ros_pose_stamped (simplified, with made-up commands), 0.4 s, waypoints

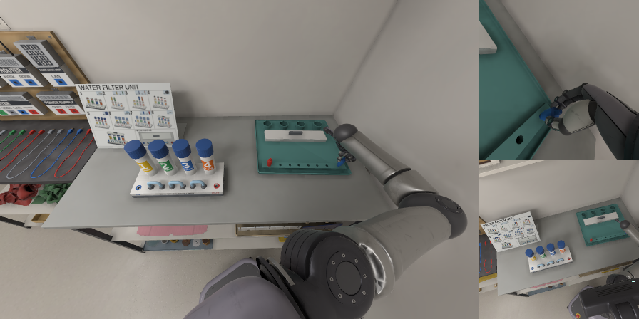R 254 -649 66, 0 0 -100, -37 -93 0, 16, tips 13 24 104, 20 51 106, 5 53 105, -8 34 49. Base. Head -31 52. Camera 114 -42 613, 53 -32 -78, -51 -86 0
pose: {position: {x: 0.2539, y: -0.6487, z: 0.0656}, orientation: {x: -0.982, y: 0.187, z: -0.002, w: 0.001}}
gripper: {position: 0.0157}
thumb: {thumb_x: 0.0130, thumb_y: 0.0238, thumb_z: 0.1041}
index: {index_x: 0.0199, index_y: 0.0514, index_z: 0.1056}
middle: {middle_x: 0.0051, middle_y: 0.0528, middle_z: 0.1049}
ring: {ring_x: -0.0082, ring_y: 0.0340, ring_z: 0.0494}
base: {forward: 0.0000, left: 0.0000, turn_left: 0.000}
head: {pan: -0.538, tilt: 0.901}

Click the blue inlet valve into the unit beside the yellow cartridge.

pose: {position: {x: 0.2742, y: -0.6017, z: 0.0930}, orientation: {x: -0.986, y: 0.167, z: -0.002, w: 0.002}}
gripper: {position: 0.0010}
thumb: {thumb_x: 0.0137, thumb_y: 0.0312, thumb_z: 0.1023}
index: {index_x: 0.0191, index_y: 0.0467, index_z: 0.1043}
middle: {middle_x: 0.0050, middle_y: 0.0491, middle_z: 0.1037}
ring: {ring_x: -0.0082, ring_y: 0.0350, ring_z: 0.0481}
